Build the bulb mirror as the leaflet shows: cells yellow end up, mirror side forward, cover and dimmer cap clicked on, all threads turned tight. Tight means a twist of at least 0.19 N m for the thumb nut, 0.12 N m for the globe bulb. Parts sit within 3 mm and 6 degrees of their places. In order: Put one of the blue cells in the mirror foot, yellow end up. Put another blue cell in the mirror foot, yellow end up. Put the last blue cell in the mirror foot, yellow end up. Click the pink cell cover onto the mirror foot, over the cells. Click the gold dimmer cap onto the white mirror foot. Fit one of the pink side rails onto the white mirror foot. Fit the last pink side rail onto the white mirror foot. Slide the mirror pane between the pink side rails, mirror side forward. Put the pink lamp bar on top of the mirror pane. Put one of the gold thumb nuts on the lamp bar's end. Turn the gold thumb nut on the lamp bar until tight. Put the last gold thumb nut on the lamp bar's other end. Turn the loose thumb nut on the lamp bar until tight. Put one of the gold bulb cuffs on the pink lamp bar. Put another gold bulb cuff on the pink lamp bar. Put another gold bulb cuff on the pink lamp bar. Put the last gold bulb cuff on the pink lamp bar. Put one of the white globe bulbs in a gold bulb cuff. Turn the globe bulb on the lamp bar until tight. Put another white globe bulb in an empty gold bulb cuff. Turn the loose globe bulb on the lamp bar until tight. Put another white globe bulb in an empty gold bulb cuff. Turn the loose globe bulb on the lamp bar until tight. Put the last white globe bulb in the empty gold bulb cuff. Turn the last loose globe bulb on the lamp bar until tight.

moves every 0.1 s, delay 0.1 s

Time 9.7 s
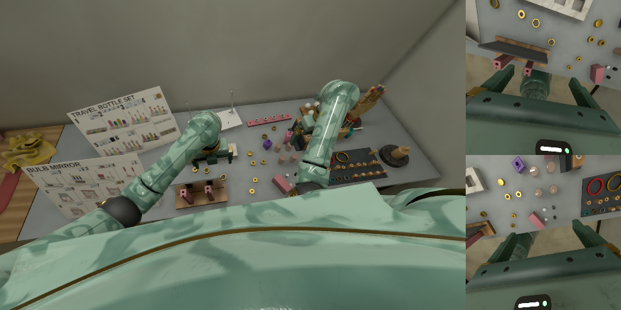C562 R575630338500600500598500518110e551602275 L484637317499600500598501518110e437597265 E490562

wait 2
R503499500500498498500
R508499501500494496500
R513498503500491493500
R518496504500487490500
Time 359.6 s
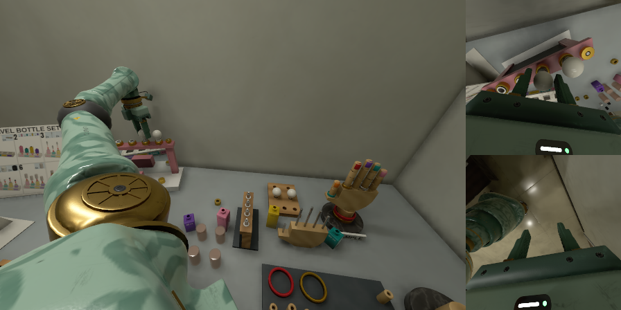C534 R607603179500600499589499453055e581541112 L409579408502600499589498455046e420532337 E558534

L499499500498442500500
L500500500498442500500
L500500499498442500500
L500500499499443501500
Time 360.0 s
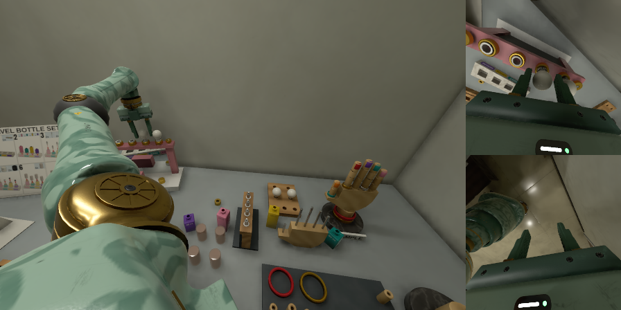C534 R607603179500600499589499453055e581541112 L408578408502600499592498540046e420529337 E558534

L499500499499443501500
L499500499498442500500
L500500500498444500500
L500500500499452500500
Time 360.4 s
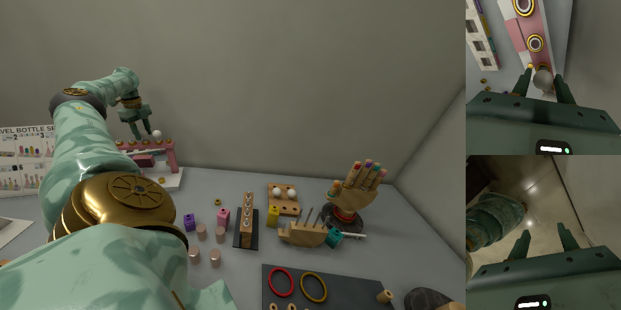C534 R607603179500600499589499453055e581541112 L408578407502600499528500596046e421526337 E558534

L500499500500463500500
L500499499500480500500
L500499500500493500500
hold
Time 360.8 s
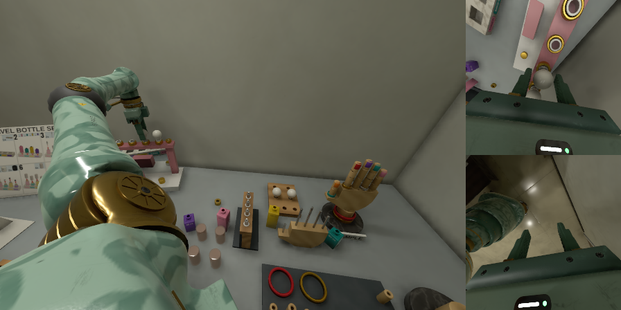C534 R607603179500600499589499453055e581541112 L409578407502600500474501596046e421524337 E558534

hold
L500500499500501500460
L500500499500501500460
L499500500500503500465
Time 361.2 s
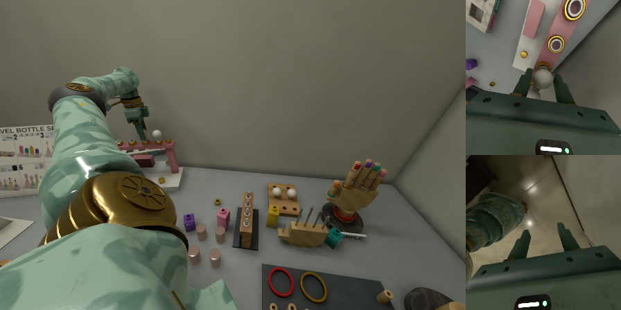C534 R607603179500600499589499453055e581541112 L409578407502600499473501596035e421524337 E558534

L499500500500514500500
L499500500501528500500
L500500500501540500500
L500499501501548499500
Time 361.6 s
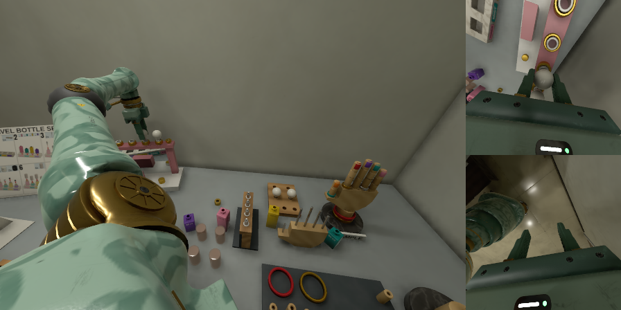C534 R607603179500600499589500453055e580541112 L408578407502600499494501600034e421525337 E558534

L500499501502551499500
L500499501503552499500
L500499501502552499500
L500499501502552498500
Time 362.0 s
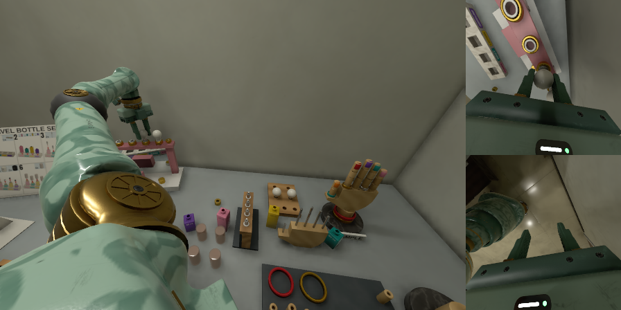C534 R607603179500600499589499453055e580541112 L408579407501600498564501577034e421527337 E558534

L500499501502551498500
L500499501502551499500
L500499501502552499500
L500498501501552499500
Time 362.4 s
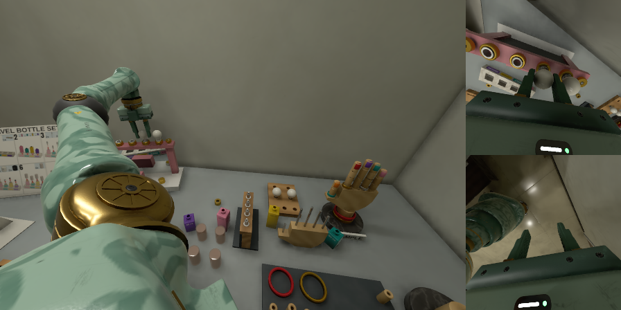C534 R607603179500600499589499453055e581541112 L408579407500600498600500510034e420529337 E558534

L501498501501552499500
L501498500501551499500
L501498500502552498500
L501498500502552498500
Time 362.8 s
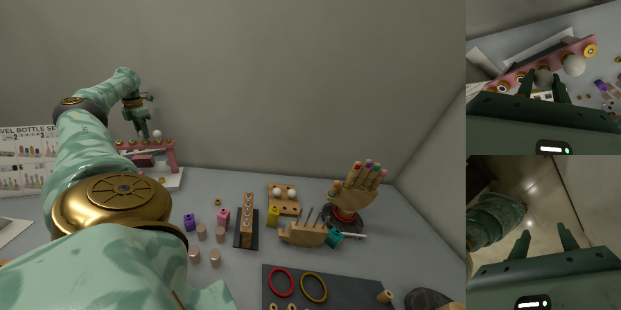C534 R607602179500600499589499453055e581541112 L408579407499600498578500437034e419531337 E558534

L501498499501552499500
L501498499501552500500
L501498500502552499500
L501497500502552499500
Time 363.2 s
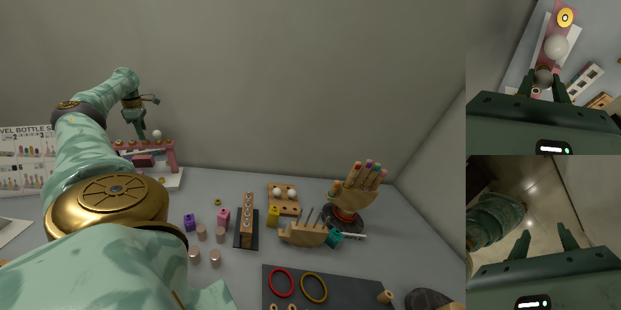C534 R607602178500600499589499453055e581541112 L408579407500600500510500401034e418533336 E558534

L501497500503551499500
L501497499503552499500
L501497499502552499500
L500497500501550499500
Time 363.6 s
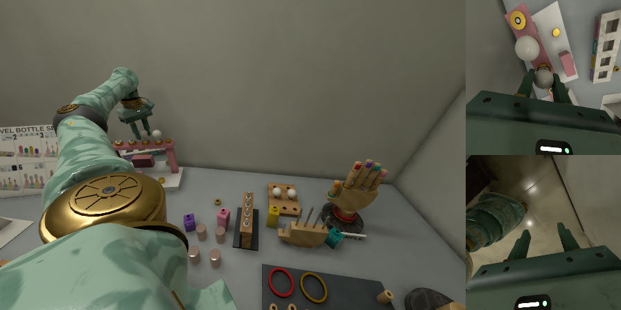C534 R607602178500600499589499453055e581541112 L408579407501600500437501422034e418535336 E558534

L500497500501543499500
L500497499501534499500
L500497499501520499500
hold
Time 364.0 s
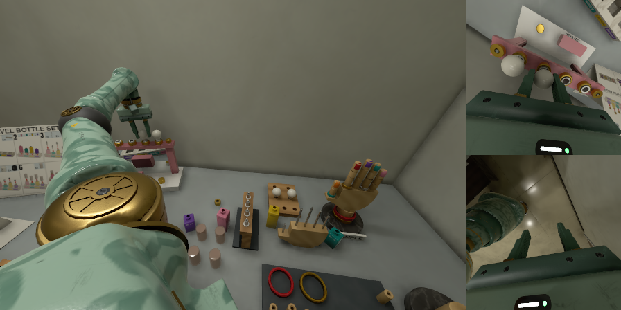C534 R607602179500600499589499453055e581541112 L408579407501600499403501476034e419536337 E558534

hold
hold
L500499499500500500500
hold
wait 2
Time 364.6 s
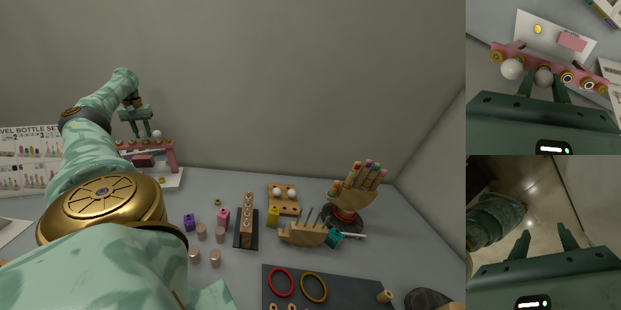C534 R607603179500600499589499453055e581541112 L408579407501600500402501483034e419536337 E558534

L499498499500499499512
L499497499501496499500
L499497499500485499500
L499499499499471499500
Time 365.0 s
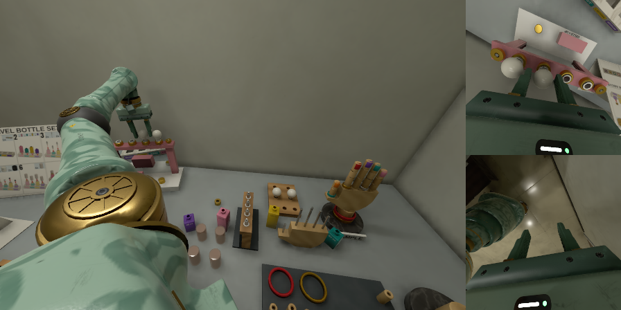C534 R607603179500600499589499453055e581541112 L408579407502600500403502477046e419536337 E558534

L500501500499457500500
L500500499499447500500
L500499498499443499500
L500499499499443499500
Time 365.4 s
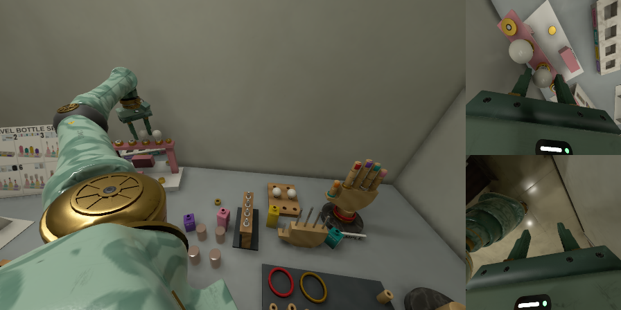C534 R607603179500600499589499453055e581541112 L408579407502600500439502421046e418534336 E558534

L500500499498443500500
L500501499498442500500
L500500499499442499500
L500499499499443499500
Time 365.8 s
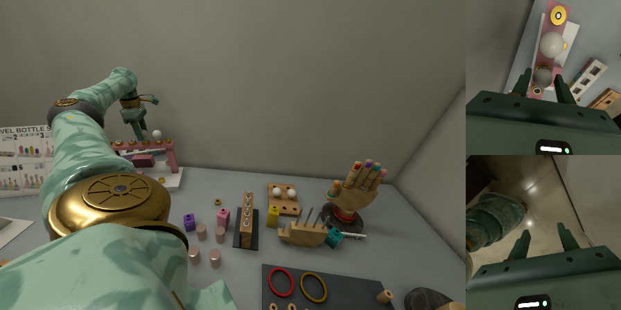C534 R607603179500600499589499453055e581541112 L408579407502600500521500402046e418531335 E558534

L500499499498443500500e501497500
L500500499498443500500
L500500499498442499500
L500500499498442499500
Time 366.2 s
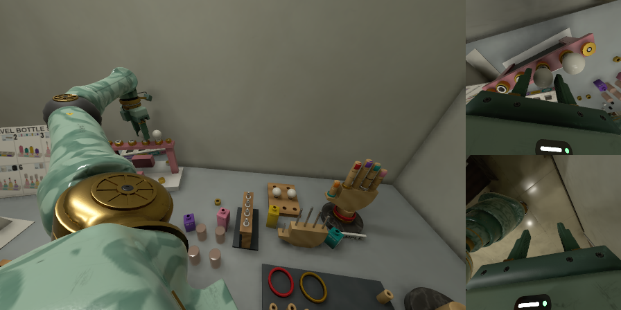C534 R607603179500600499589499453055e580541112 L408579406502600500588499453046e418529335 E558534

L500500500498442500500
L501500500499442500500
L500500500499442500500
L499499500498443500500
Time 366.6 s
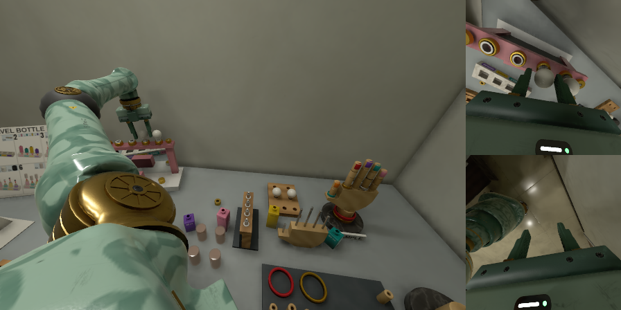C534 R607603179500600499589499453055e580541112 L408579406502600500593498538046e419525335 E558534

L500499500498443499500e502499500
L501500500499442499500
L500500500499442500500e499499499
L499499500499444500500e499501501
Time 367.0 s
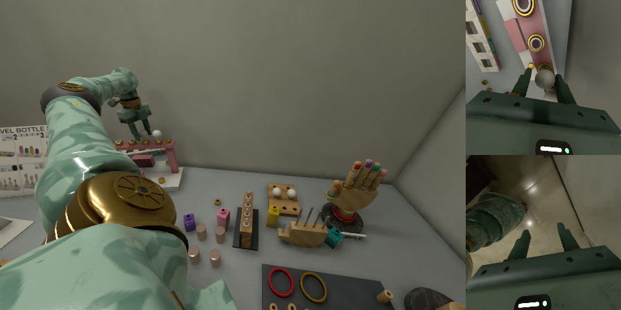C534 R607603179500600499589499453055e581541112 L408579407502600500531499595046e420523335 E558534

L500500500499452500500
L499500500499463500500
L499499499499480500500
L500499500
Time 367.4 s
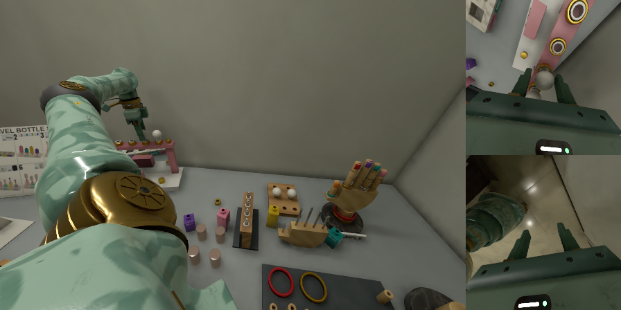C534 R607603179500600499589499453055e581541112 L408579407502600500467500594046e420523335 E558534

hold
L500500500500500500500
hold
L500500499500500500460
L500500500500501500460
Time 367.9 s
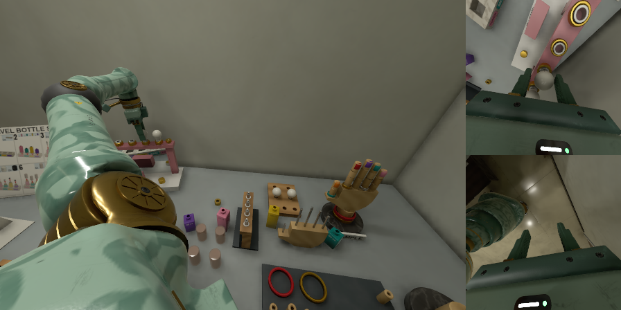C534 R607603179500600499589499453055e581541112 L408579407502600500465501594046e420523336 E558534

L500500499500504500463
L500499498501514500500
L500499499501527500500
L500499500501540500500
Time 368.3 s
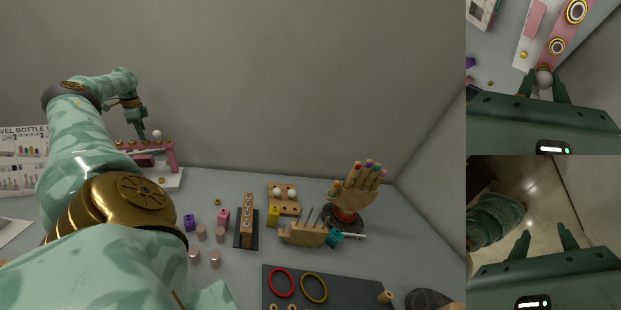C534 R607602178500600499589499453055e581541112 L408579407502600500474500596033e420523335 E558534

L500499500502548500500
L500499499502551500500
L500498499502552500500
L500498500502552500500
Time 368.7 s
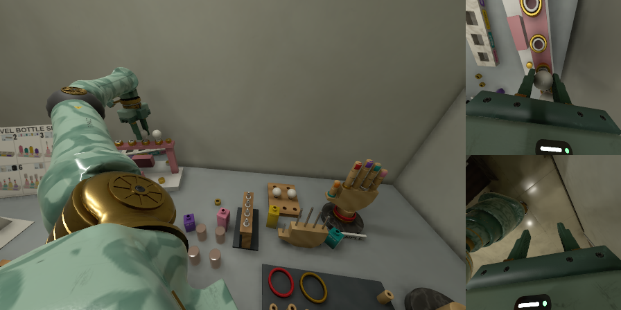C534 R607602178500600499589499453055e581541112 L408579407502600499539500592033e420526336 E558534

L500498500502552499500
L500498499502552499500
L499498499502551500500
L499498499501552500500
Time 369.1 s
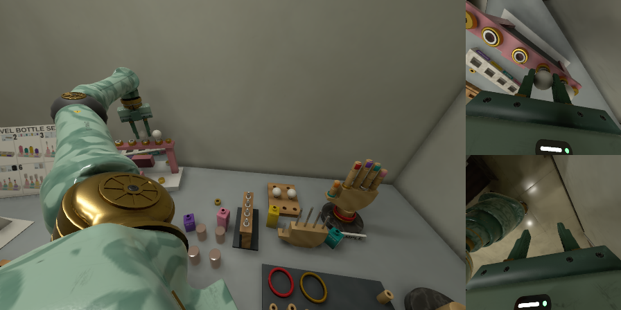C534 R607602179500600499589499453055e580541112 L408579407501600499592500539033e420529336 E558534

L498498499501552500500
L498498500501551500500
L498498500502551500500
L498497500502551500500
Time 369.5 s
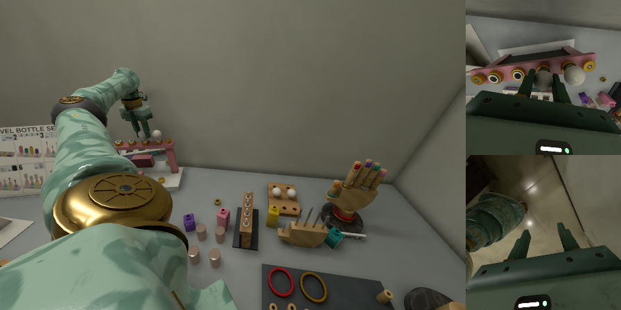C534 R607603179500600499589500453055e580541112 L408579408500600500593500463033e419531337 E558534

L498497500502551501500
L498497500502551501500
L498497500502552500500
L499497500503552500500
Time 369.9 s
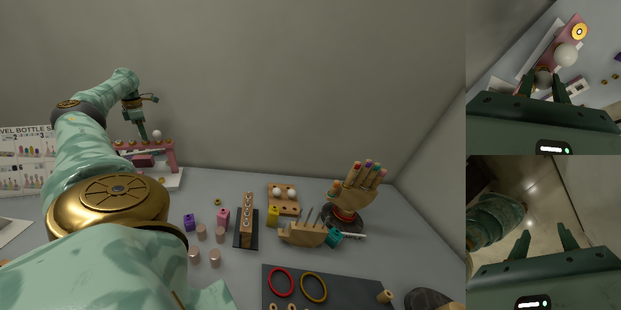C534 R607603179500600499589499453055e580541112 L408579407501600500541500409033e418532336 E558534

L499497500503551500500
L499497500502551500500
L499497500502551500500
L499497500502551500500
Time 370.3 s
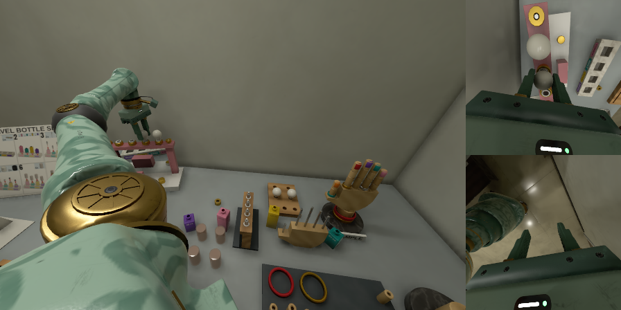C534 R607602179500600499589499453055e581541112 L409579407502600500465501406033e418534336 E558534

L500497500502551500500
L500497500502551499500
L500497501502550499500
L500497500502543499500
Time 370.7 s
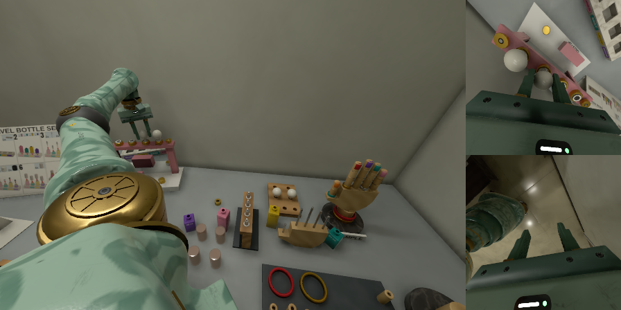C534 R607602179500600499589499453055e581541112 L408579407502600499410501457033e419536337 E558534

L501497500502534500500
L501497500501520500500
hold
hold
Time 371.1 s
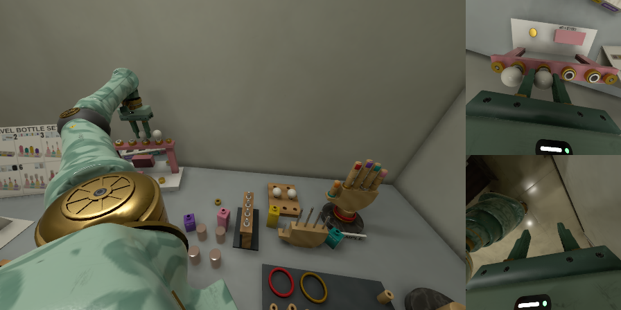C534 R607602179500600499589499453055e581541112 L408580406501600499400502506033e419536337 E558534

hold
L501497500501500499512
L501497500501497499500
L500498500500485500500
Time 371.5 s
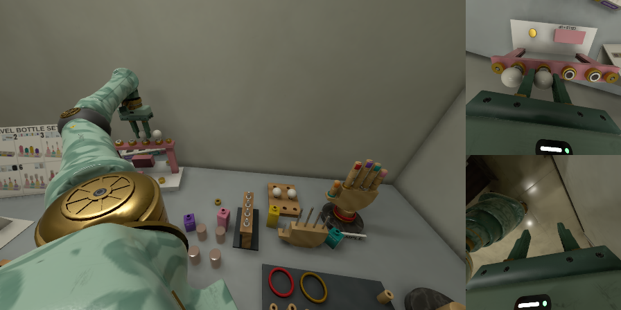C534 R607602179500600499589499453055e581541112 L409579407502600499400502507046e419536337 E558534

L500500500499471500500
L500500500499458500500
L500499499499449500500
L500499499498445500500
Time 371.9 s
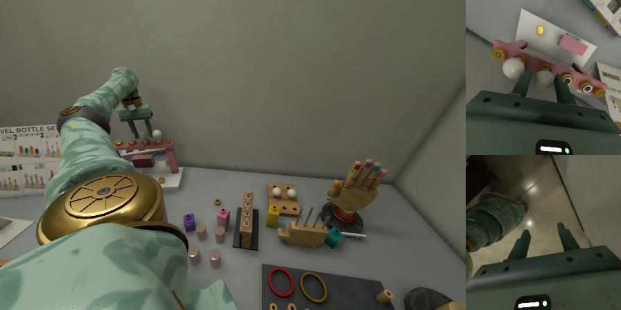C534 R607603179500600499589499453055e581541112 L409579407502600499406502467045e419535337 E558534

L500500500498444500500
L500500500498444501500
L499500499499444501500e498498500
L499500499499444500500
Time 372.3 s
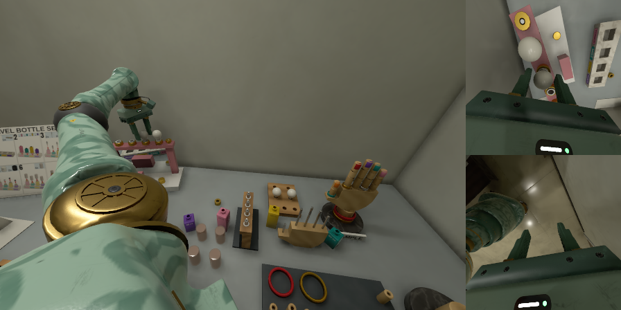C534 R607603179500600499589499453055e581541112 L409579407502600499461500408045e419533336 E558534

L500500500499444500500
L500500500498444500500
L500500499498444500500
L500499499499444500500
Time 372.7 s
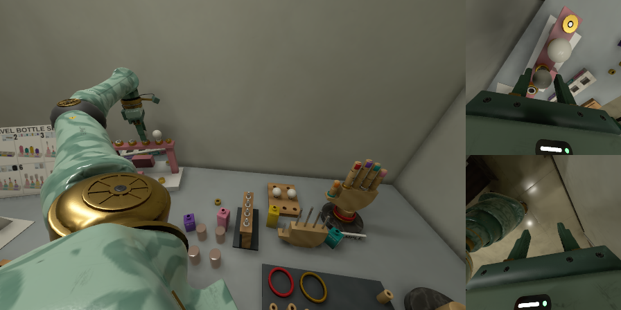C534 R607603179500600499589499453055e581541112 L409579407502600499544498410045e419531336 E558534

L500499500499444501500
L500500500498445500500
L500500500498444500500
L500500499499444500500
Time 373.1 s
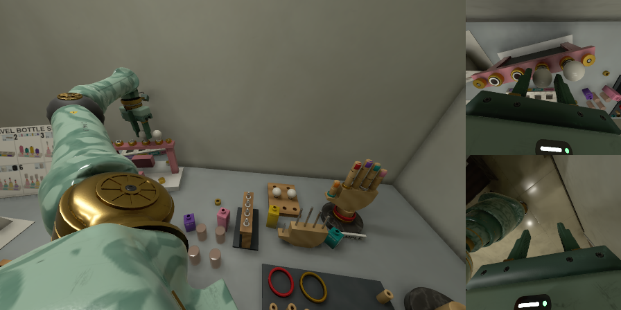C534 R607603179500600499589499453055e581541112 L409579407502600499596498473045e419528336 E558534

L499500499499444500500
L499499499499445500500
L500500500498445500500
L500500500498444500500e502499501
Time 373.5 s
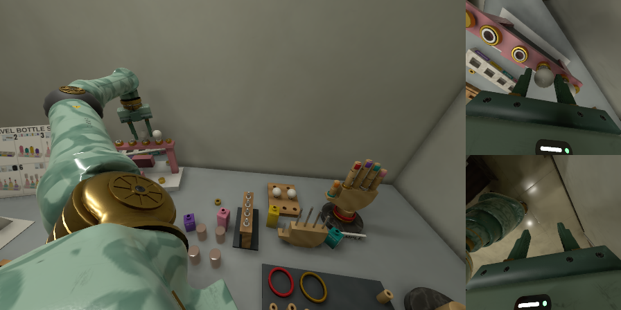C534 R607603179500600499589499453055e581541112 L409579407502600500584499555045e420525336 E558534

L500500500499445501500
L500499500499454501500e499501498
L499499499499465500500
L500500500500480500500
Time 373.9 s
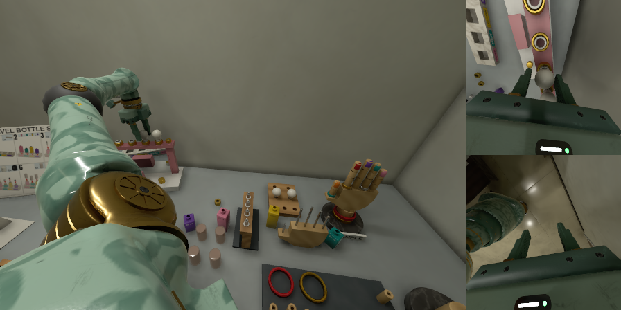C534 R607603179500600499589499453055e581541112 L409579407502600499521500598045e420524336 E558534

hold
L500499500500499500500
hold
hold
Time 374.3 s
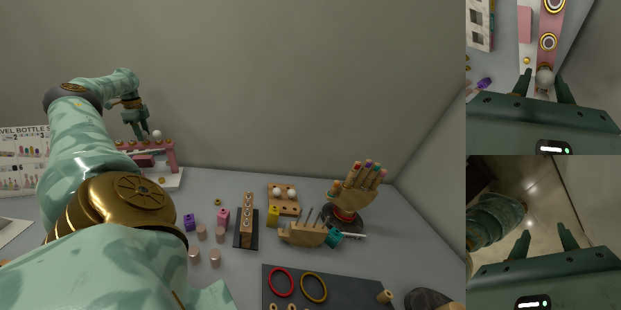C534 R607603179500600499589499453055e581541112 L409579407502600499503501600045e420524336 E558534

L500500499500501500460
L500500499500501500460
L499499500500503500460
L499500499500514500490
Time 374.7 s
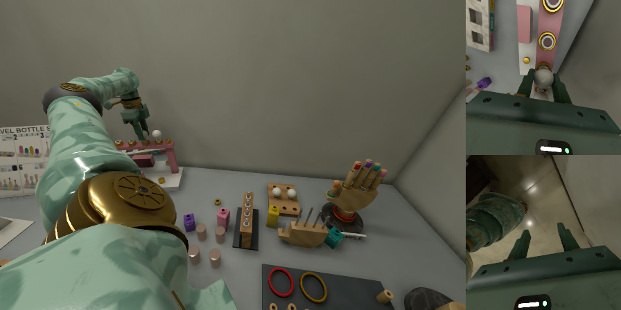C534 R607603179500600499589499453055e581541112 L409579407502600500503500600034e420524336 E558534

L499499498501527500490
L499499499501539500490
L500499500501547499500
L500498500502550499500
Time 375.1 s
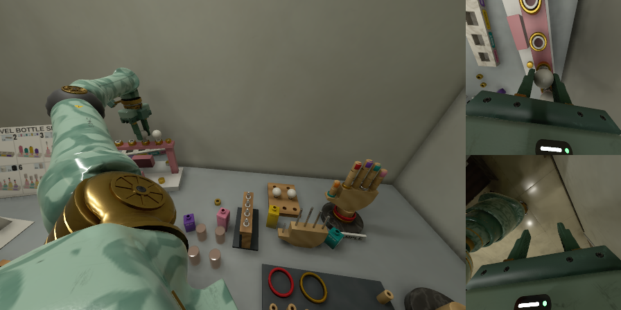C534 R607603179500600499589499453055e581541112 L409579407501600498539501592034e420526336 E558534

L500498500502550499500
L500498500502550498500
L500498501502550498500
L500498501501550499500
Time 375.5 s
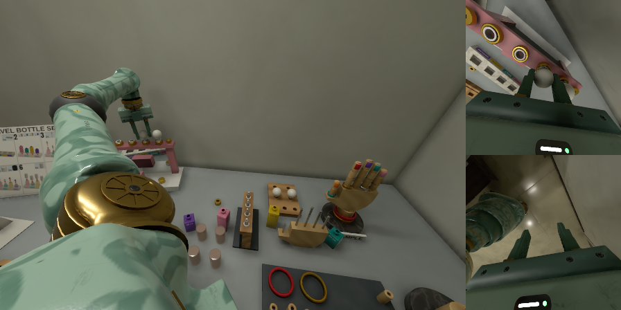C534 R607603179500600499589499453055e581541112 L408579407501600498592500540034e420528336 E558534

L500498500501548499500
L501498500501537499500
L501498500501524499500
L501498500501518499500
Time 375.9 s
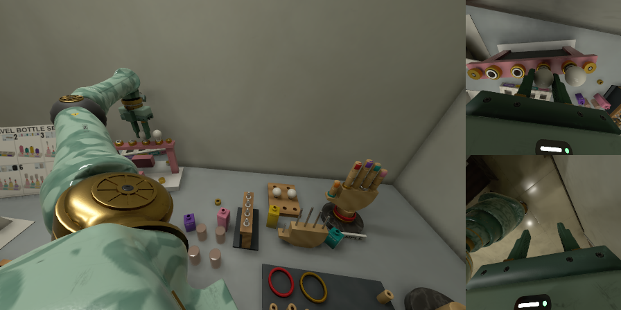C534 R607602179500600499589499453055e581541112 L408579407500600498597500474034e419530336 E558534

L501498500501516499500
L501497500500516499500
L501497499500519500500
L501497499501531499500
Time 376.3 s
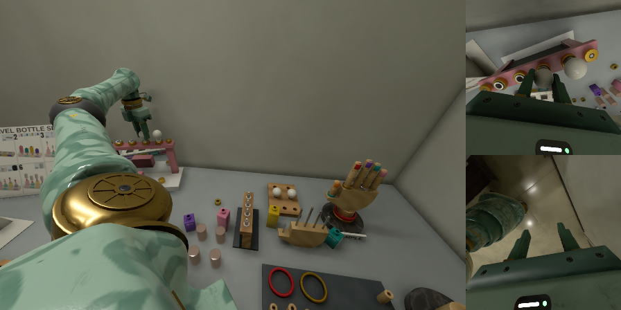C534 R607602179500600499589499453055e581541112 L408579407500600499587500450034e419530336 E558534

L501497500501541499500
L502497500501535500500
L502497499501523500500
L501497499501518499500
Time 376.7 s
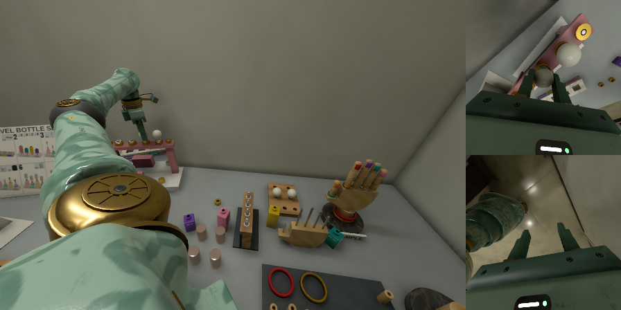C534 R607602179500600499589499453055e581541112 L408579407499600499552500415034e419532336 E558534

L501497499501517499500
L501497499501516500500
L501497499501516500500
L501497499501514500500
